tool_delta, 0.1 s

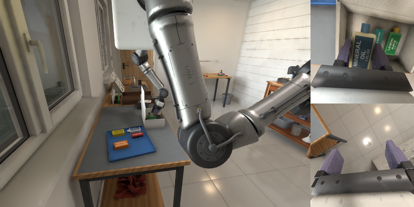R 437 193 458, 21 79 58, 97 -11 -20, 94. L 3 483 1098, -41 91 -8, -18 0 98, 46. Base. Camera 605, 1 35 94, 100 -2 0

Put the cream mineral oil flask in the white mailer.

R500500500 L496500521500500500497 B500500500
